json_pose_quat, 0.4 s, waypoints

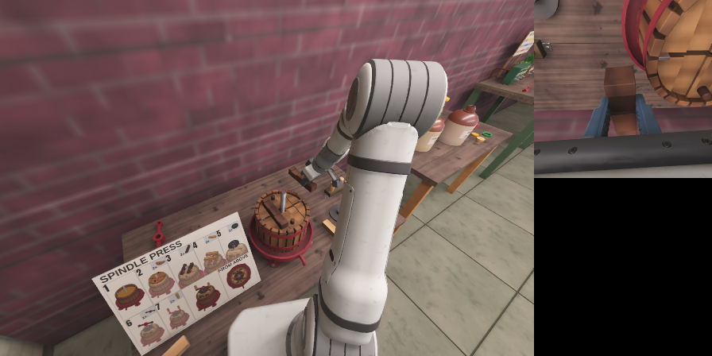R 570 -114 249, 34 17 -93, -45 89 0, 30. Base. Camera 5 137 833, 72 -11 -69, -15 -99 0
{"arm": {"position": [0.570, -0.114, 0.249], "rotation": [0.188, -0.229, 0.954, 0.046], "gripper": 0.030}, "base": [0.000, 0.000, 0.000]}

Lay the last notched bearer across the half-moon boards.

{"arm": {"position": [0.494, -0.060, 0.256], "rotation": [0.182, -0.197, 0.963, 0.037], "gripper": 0.000}}
